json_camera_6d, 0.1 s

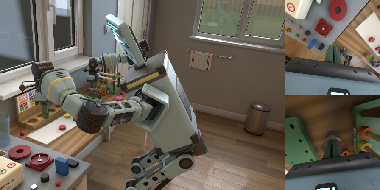R -391 -48 2028, -9 92 39, 35 -34 87, 3. L -424 89 1131, -9 92 38, -5 -39 92, 3. Base. Camera 832, 9 -92 -39
{"right": {"position": [-0.391, -0.048, 2.028], "rotation": [-0.932, -0.213, 0.294, 0.353, -0.341, 0.871], "gripper": 0.003}, "left": {"position": [-0.424, 0.089, 1.131], "rotation": [-0.995, -0.062, -0.078, -0.048, -0.388, 0.920], "gripper": 0.003}, "base": [0.000, 0.000, 0.000]}

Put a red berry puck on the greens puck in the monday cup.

{"right": {"position": [-0.388, -0.076, 2.016], "rotation": [-0.932, -0.214, 0.294, 0.353, -0.340, 0.872], "gripper": 0.007}, "left": {"position": [-0.423, 0.089, 1.131], "rotation": [-0.995, -0.063, -0.078, -0.048, -0.388, 0.920], "gripper": 0.006}, "base": [0.000, 0.000, 0.000]}
